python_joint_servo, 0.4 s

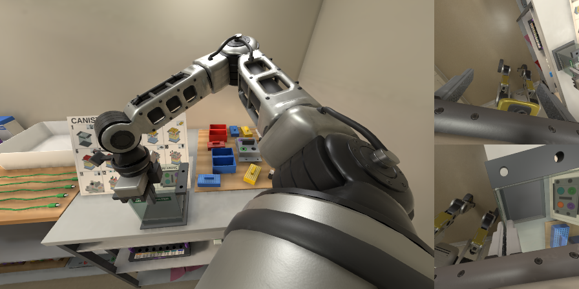R joints 112 41 -116 122 98 -72 35, 357 -142 157, 0 0 -100, 66 -75 0, 3. L joints 148 40 -116 101 134 -98 54, 362 178 417, 0 0 -100, 0 -100 0, 110. Torso joints 468. Base. Head -54 38. Camera 91 -70 504, 46 -64 -61, -81 -59 0
right.servo_j([1.946, 0.718, -2.019, 2.133, 1.717, -1.263, 0.612])
right.gripper.move(0.003)
left.servo_j([2.591, 0.698, -2.018, 1.762, 2.346, -1.707, 0.942])
left.gripper.move(0.110)
torso.move(0.468)
base.move(0.000, 0.000, 0.000)
head.move(-0.943, 0.662)

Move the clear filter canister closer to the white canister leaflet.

right.servo_j([1.942, 0.715, -2.021, 2.133, 1.707, -1.262, 0.617])
right.gripper.move(0.014)
left.servo_j([2.591, 0.698, -2.019, 1.763, 2.345, -1.707, 0.942])
head.move(-0.942, 0.662)
